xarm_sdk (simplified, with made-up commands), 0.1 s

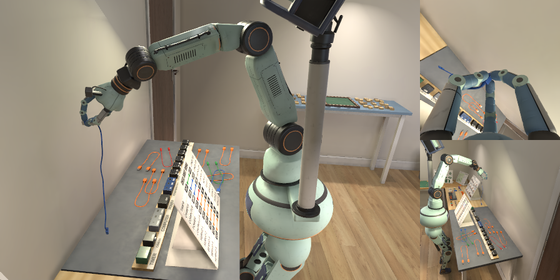R 626 200 490, 69 0 -72, 37 -86 35, 7, tips 0 -12 145, 10 5 145, -10 6 145. Base. Camera 191 1072 843, 6 -91 -41, -100 -8 4
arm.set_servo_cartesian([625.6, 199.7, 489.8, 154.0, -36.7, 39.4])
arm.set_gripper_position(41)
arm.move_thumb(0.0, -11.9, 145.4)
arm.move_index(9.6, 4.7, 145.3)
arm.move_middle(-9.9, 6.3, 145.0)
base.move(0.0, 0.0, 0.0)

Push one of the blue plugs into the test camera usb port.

arm.set_servo_cartesian([630.1, 207.3, 488.9, 153.6, -37.7, 39.2])
arm.set_gripper_position(0)
arm.move_thumb(-1.0, -7.8, 143.4)
arm.move_index(6.6, 3.2, 143.8)
arm.move_middle(-5.9, 1.8, 143.0)
base.move(-0.1, 0.0, 0.0)
